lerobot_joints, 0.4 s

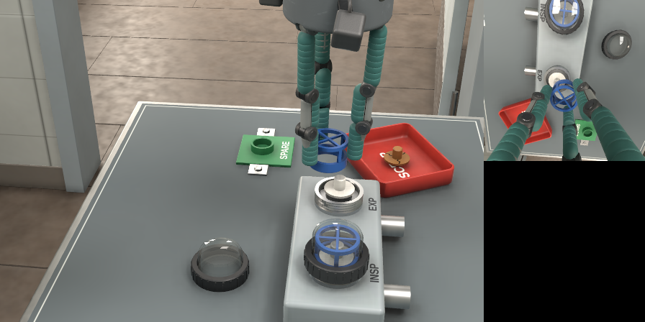R joints 9 -34 25 88 -22 80 -137, 557 133 116, -1 0 -100, -66 -75 0, 39. Torso joints 696. Camera 559 -514 505, -12 83 -54, 99 13 -2
{"j1.pos": 9.3, "j2.pos": -33.8, "j3.pos": 24.6, "j4.pos": 88.5, "j5.pos": -22.2, "j6.pos": 79.7, "j7.pos": -137.3, "grip.pos": 30, "t1.pos": 696.1}

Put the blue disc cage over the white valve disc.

{"j1.pos": 10.5, "j2.pos": -33.7, "j3.pos": 27.7, "j4.pos": 88.6, "j5.pos": -20.7, "j6.pos": 75.0, "j7.pos": -139.9, "grip.pos": 23, "t1.pos": 696.2}
